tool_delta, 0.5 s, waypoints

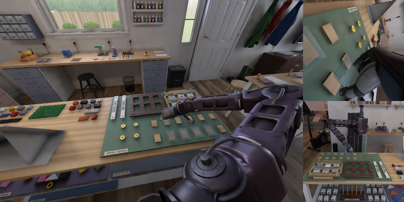R 87 489 397, -4 90 43, -98 3 -17, 35, tips 13 5 105, 12 71 105, 5 36 58, -8 34 52, -18 34 46. Base. Camera 565, 0 65 76, 100 0 0

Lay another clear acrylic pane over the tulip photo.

R373388563505495500485t500505500i500496500m500500500r500499501l500500500 B500500500
